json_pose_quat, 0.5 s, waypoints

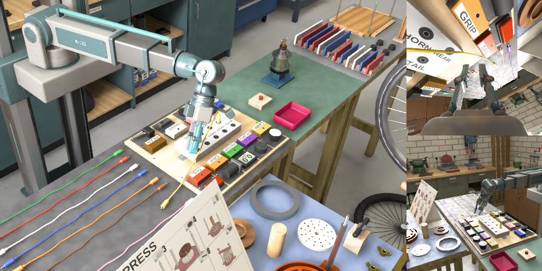R 704 17 88, 13 -44 -89, 81 -46 36, 20. Camera 1369 -743 960, -49 60 -63, 75 66 5
{"arm": {"position": [0.704, 0.017, 0.088], "rotation": [0.234, 0.854, 0.461, -0.048], "gripper": 0.020}}

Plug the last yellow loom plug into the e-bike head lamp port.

{"arm": {"position": [0.734, -0.077, 0.068], "rotation": [0.290, 0.660, 0.669, -0.180]}}
